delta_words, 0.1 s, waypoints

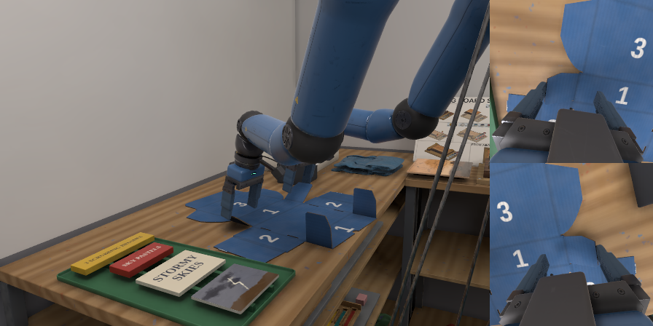R 151 340 1228, -19 97 16, 66 1 76, 94. L -24 342 1024, -18 97 16, 65 -1 76, 94. Base. Camera 394, -1 21 98, 100 3 0

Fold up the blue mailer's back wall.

R left 14 up 11 near 17 tipnear 2 ccw 2 close 6 L right 18 up 14 away 23 tipaway 1 cw 2 tipright 1 close 6 B500500500
